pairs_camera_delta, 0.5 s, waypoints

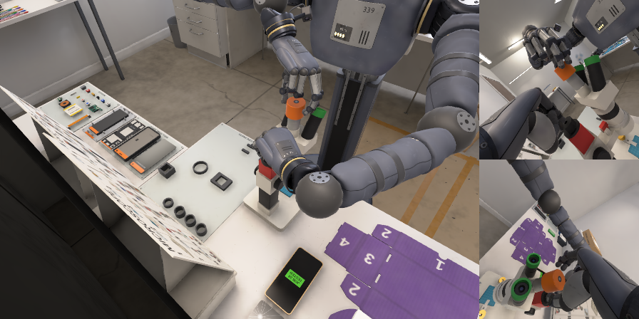R 127 -126 637, -7 85 53, 62 45 -64, 54, tips 15 12 124, 24 82 125, 6 82 126, -10 40 66, -21 39 59. L 72 -18 656, -21 15 97, 25 96 -10, 0, tips 21 -44 80, 17 -47 124, 6 -44 74, -10 -40 66, -22 -39 60. Base. Camera 754, -5 -66 -75

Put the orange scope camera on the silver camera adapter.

R: position x=-15 y=-72 z=-20 grip=+15 thumb thumb_x=+0 thumb_y=-8 thumb_z=+0 index index_x=+0 index_y=+7 index_z=+0 middle middle_x=+0 middle_y=+8 middle_z=+0 ring ring_x=+0 ring_y=+0 ring_z=+0 little little_x=+0 little_y=+0 little_z=+0 | L: position x=+72 y=+6 z=-71 rotation rx=+0.0 ry=-0.1 rz=+0.0 thumb thumb_x=+1 thumb_y=-1 thumb_z=+1 index index_x=+0 index_y=-2 index_z=+1 middle middle_x=+0 middle_y=+0 middle_z=+0 ring ring_x=+0 ring_y=+0 ring_z=+0 little little_x=+0 little_y=+0 little_z=+1 | base forward=+0 left=+0 turn_left=+0.0
